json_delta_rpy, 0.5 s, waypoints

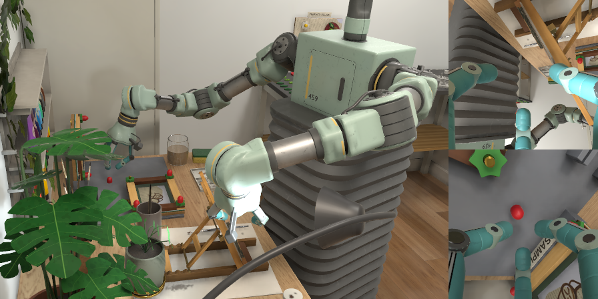R 541 -473 75, 31 -12 -94, 88 -34 33, 28, tips 0 -21 146, 19 11 146, -20 11 147. L 507 155 234, -49 -45 -75, 87 -35 -36, 61, tips 0 39 147, 33 -19 146, -33 -19 146. Base. Camera 1058 807 763, -55 -72 -42, -81 58 6

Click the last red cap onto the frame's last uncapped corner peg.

{"right": {"position": {"x": 11.1, "y": -4.2, "z": -8.9}, "rotation": {"roll": 7.6, "pitch": 17.6, "yaw": 2.5}, "grip": 0.19, "thumb": {"thumb_x": 0.0, "thumb_y": -0.8, "thumb_z": 0.4}, "index": {"index_x": -0.1, "index_y": 0.0, "index_z": 0.0}, "middle": {"middle_x": 0.5, "middle_y": 0.1, "middle_z": -0.8}}, "left": {"position": {"x": -0.7, "y": 0.6, "z": 0.5}, "rotation": {"roll": -0.4, "pitch": -0.1, "yaw": 0.1}, "thumb": {"thumb_x": 0.0, "thumb_y": 0.1, "thumb_z": -0.1}, "index": {"index_x": -0.1, "index_y": -0.1, "index_z": -0.1}, "middle": {"middle_x": -0.3, "middle_y": -0.6, "middle_z": -0.3}}, "base": {"forward": -0.2, "left": -0.1, "turn_left": 0.0}}
